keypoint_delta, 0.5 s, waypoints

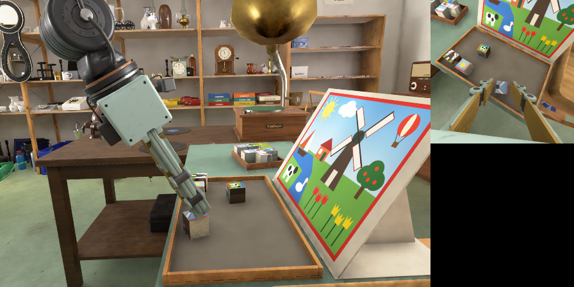R -52 224 494, 43 88 20, 43 0 -91, 54. Camera 307, -1 24 97, 100 3 0

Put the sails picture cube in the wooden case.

R499521500501500499501500499
